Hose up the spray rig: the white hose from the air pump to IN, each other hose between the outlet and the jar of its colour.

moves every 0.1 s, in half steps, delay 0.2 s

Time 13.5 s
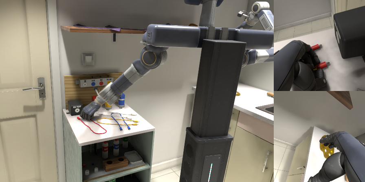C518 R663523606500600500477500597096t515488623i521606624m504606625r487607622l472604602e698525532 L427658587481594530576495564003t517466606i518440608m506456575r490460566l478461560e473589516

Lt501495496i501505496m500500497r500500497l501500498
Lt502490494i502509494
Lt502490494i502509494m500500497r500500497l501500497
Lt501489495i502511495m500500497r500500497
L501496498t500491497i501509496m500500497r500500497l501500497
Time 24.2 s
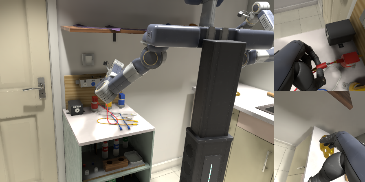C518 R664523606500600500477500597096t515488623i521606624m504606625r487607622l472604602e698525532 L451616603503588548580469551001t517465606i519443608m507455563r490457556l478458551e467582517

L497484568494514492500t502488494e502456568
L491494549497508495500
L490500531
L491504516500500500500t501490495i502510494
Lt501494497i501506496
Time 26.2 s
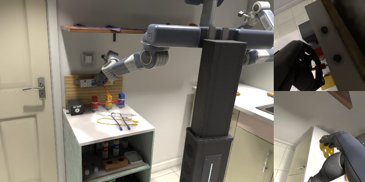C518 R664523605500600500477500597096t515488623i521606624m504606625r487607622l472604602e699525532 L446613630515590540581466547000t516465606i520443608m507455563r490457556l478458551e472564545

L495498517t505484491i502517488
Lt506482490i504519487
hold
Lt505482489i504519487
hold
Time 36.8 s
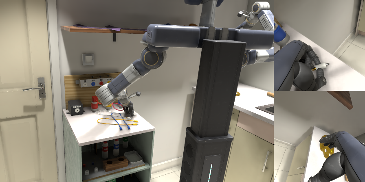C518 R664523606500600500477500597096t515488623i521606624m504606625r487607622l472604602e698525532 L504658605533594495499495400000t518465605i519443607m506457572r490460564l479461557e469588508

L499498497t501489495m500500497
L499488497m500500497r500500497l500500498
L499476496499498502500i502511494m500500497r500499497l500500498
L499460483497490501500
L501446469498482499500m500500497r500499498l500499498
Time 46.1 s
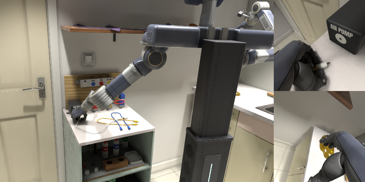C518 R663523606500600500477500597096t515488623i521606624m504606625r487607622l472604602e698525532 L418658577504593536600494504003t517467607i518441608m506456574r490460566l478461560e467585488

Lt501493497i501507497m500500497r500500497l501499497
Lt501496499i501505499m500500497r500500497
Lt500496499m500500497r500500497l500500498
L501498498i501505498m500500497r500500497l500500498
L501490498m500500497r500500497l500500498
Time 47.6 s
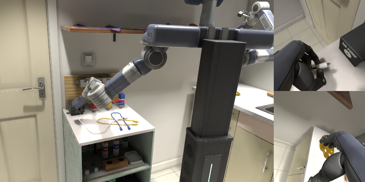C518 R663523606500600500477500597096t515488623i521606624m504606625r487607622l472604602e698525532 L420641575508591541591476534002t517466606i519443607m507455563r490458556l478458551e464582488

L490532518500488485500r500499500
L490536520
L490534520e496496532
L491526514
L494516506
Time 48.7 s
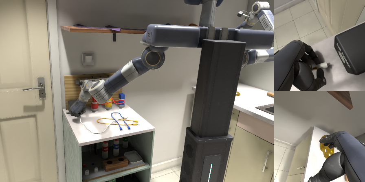C518 R663523606500600500477500597096t515488623i521606624m504606625r487607622l472604602e698525532 L417651582515589542584466543002t518466606i519443608m507455563r490457556l478458551e463582500

L488500524509488505500t501492496
L488500525509488505500t501491496i502509495
L489498522505492504500
L493498517
L495498515
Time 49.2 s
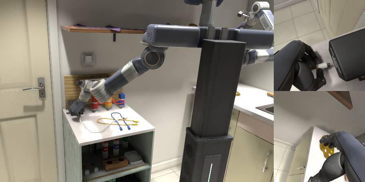C518 R663523606500600500477500597096t515488623i521606624m504606625r487607622l472604602e699525532 L414651588508587549581466548001t517465606i519443608m507455563r490457556l478458551e464582506

L497496516502500501500
L497496522t502490496i501511495
L498496527t503488494i502512493
L498496527t504486493i503514492
L498498520t504485492i503516490
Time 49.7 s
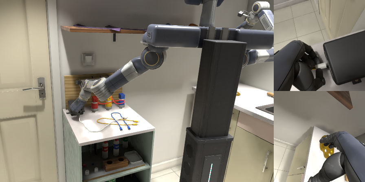C518 R664523605500600500477500597096t515488623i521606624m504606625r487607622l472604602e698525532 L412651590507587549580466549001t515465605i518443608m507455563r490457556l478458551e464580510

L501496515t504484492i504518489
Lt504483492i504518488
hold
hold
L503496509t504488494i503514492
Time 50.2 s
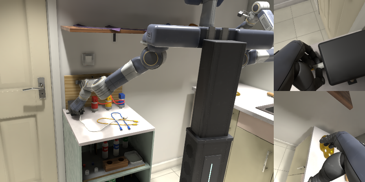C518 R663523605500600500477500597096t515488623i521606624m504606625r487607622l472604602e698525532 L412651592506587549580466550000t516463604i518442608m507455563r490457556l478458551e464580512

L505496506t501496498i501506498
L503496503t500501500i500499500
L504498501t500503501i500499500
L504498499t500503500i500499499
L505498497
L504498493499504497500t500500499
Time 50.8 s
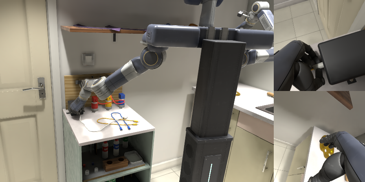C518 R663523606500600500477500597096t515488623i521606624m504606625r487607622l472604602e698525532 L412651592507586550580466549003t516466605i518439608m507455563r490457556l478458551e464580511

L504498487495506496500t500499500e494492494
L505498483492508498500
L506500481493510496500
L504500480493510496500
L503498484494508498500i500499500m500500501r500501501l500500501
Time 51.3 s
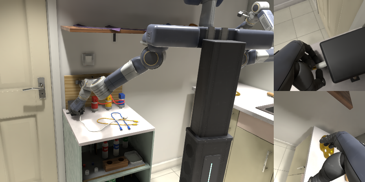C518 R663523606500600500477500597096t515488623i521606624m504606625r487607622l472604602e699525532 L413651590511588546582466546004t516466605i518439608m507455563r490457556l478458551e463580509

L501498492t501501501m500501505r500502504l500502504
Lm500500506r500501503l500501503
Lt502502501m500500506r500501506l501502505
Lm500500506l500500503
Lt501496501i501504501m500501505r500501506l501501505
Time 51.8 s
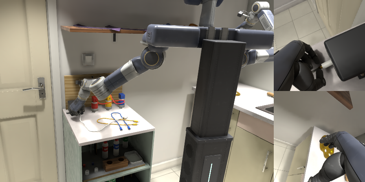C518 R663523606500600500477500597096t515488623i521606624m504606625r487607622l472604602e699525532 L414651587514589542583466543005t516467606i518438608m507456568r490458559l478459554e463580507

Li500505500
L501500498501500498500i500505500
Lt500501500i501505500
Lt500503500i501505500
Li500501499
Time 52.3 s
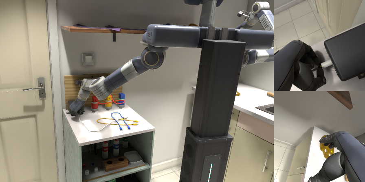C518 R663523606500600500477500597096t515488623i521606624m504606625r487607622l472604602e698525532 L414651587515589543583465543000t518464607i518443608m507457574r490460566l479461560e463579508

L500498500t501494496i501506495m500500499r500500498l500500499
L501496503t501486492i502511492m500500497r500500497l500500497
L501494504t502481489i503516489r500500497l501500497
L498494508m500500497r500500497l501499497
L498496514i503516490m500500497r500500497
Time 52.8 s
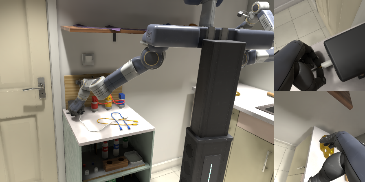C518 R663523606500600500477500597096t515488623i521606624m504606625r487607622l472604602e698525532 L414651587515589542583465544000t518463605i520447606m507456572r490460564l478461558e462579508

L496496518m500500497r500500497l500500498
L496494520t503483490m500500497r500500497l500500498
Li504517489m500500497l500500498
Lm500500497r500499497l500499498
hold
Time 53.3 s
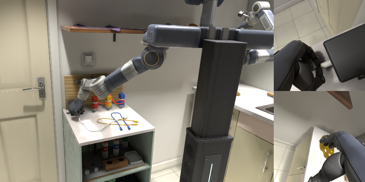C518 R664523605500600500477500597096t515488623i521606624m504606625r487607622l472604602e698525532 L413651588515590542582465545000t517462605i519447607m507456567r490460559l479460554e463579510

Lm500499498l500499498
Lr500499499
L498496512t502488493i502511493m500500501r500500501l500500501
L499496508t501499498i500499498m500500504r499499504l500501503
L501496504t501507502i499490500m500500506r500501505l501502507
L500496500t501509503i498489501m499500506r500503505
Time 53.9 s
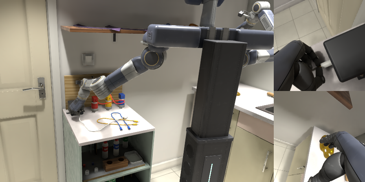C518 R664523605500600500477500597096t515488623i521606624m504606625r487607622l472604602e698525532 L413651588515589542583465544000t517462605i519446607m507456565r490459558l478459552e463579509

L501498498t500508503i498490502m499500503r500502504
L502500492t500503500i499496501m500500502r500500502l500500502
L501494490i500500501m500500502r500500502
L500488487i500502500m500500502r500499502
L502480480m500500502
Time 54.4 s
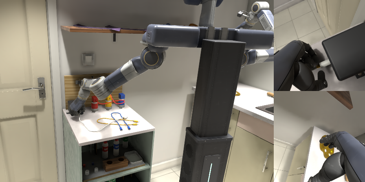C518 R663523606500600500477500597096t515488623i521606624m504606625r487607622l472604602e698525532 L414651588515589543583465543011t518471607i517434608m506456571r490460564l479461559e463580507

L506474468e494498465
L512466456500502500500e496498446
L520462443499504502500m500500501e502504434
L536466440499510504500e511512426
L555472444499520504500e522516423
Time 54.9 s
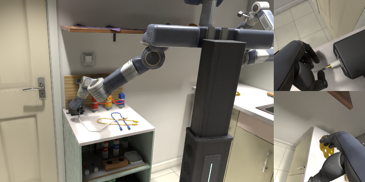C518 R663523606500600500477500597096t515488623i521606624m504606625r487607622l472604602e699525532 L415644579515589542584466543010t518471607i518436608m506456574r490460566l479461560e462580495

L575480456500532506500e530518424
L588486467501542511500e536516425
L599490473502546513500e540514427
L604492476504550514500e541508429
L604494483505550512500e520484435
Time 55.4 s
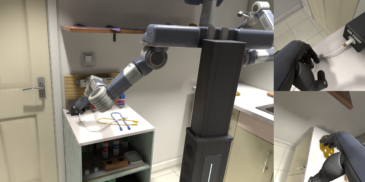C518 R663523606500600500477500597096t515488623i521606624m504606625r487607622l472604602e698525532 L434638567519591538595473518010t518471607i518436608m506456574r490460566l479461560e471584473

L602496488505550512500e481444448
L604500497503552509500e452420472
L603504505502552507500e443422501
L603508514502552507500e441432528
L599512519504550508500e453456542
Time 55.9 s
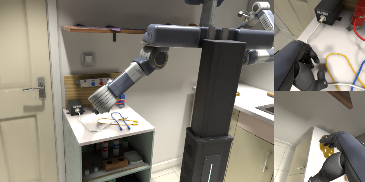C518 R664523606500600500477500597096t515488623i521606624m504606625r487607622l472604602e698525532 L463637564524592531594485471010t518471607i518436608m506456574r490460566l479461560e466571463

L589520524504548508500e473490544
L576530526505546506500e487510540
L557536524503540503500
L539536523503532503500
L522530517504522501500
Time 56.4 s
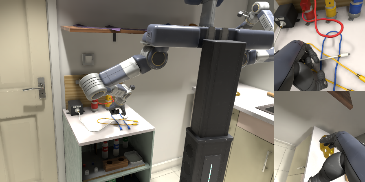C518 R664523606500600500477500597096t515488623i521606624m504606625r487607622l472604602e698525532 L488643570530593521572492431010t518471607i518436608m506456574r490460566l479461560e459568474

L513520511502512501500
L505508504502506501500
hold
hold
hold
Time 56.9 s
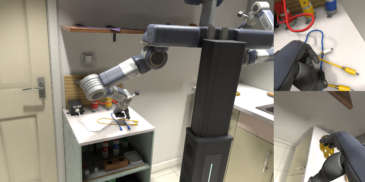C518 R663523606500600500477500597096t515488623i521606624m504606625r487607622l472604602e698525532 L492649573532593518561494421010t518471607i518436608m506456574r490460566l479461560e459570478

L508506507497498503500
L518514516494496506500
L525522527493496510500
L523524534493496510500
L505516537496498507500
